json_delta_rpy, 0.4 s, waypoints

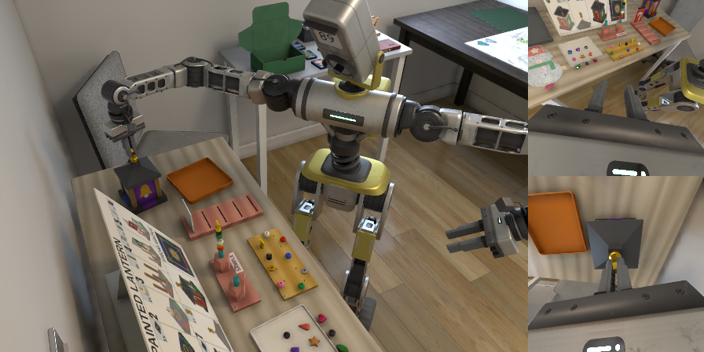R 322 -609 199, 0 0 -100, 95 -33 0, 6. L 378 342 262, 13 -80 -58, -99 -16 -1, 32. Base. Camera 1148 231 1003, -70 -32 -64, -41 91 -1

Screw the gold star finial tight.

{"right": {"position": {"x": 1.7, "y": 0.8, "z": -1.9}, "rotation": {"roll": 0.0, "pitch": -0.2, "yaw": -49.8}, "grip": 0.00}, "left": {"position": {"x": -0.1, "y": -0.6, "z": 0.1}, "rotation": {"roll": 0.0, "pitch": 0.0, "yaw": 0.3}}}
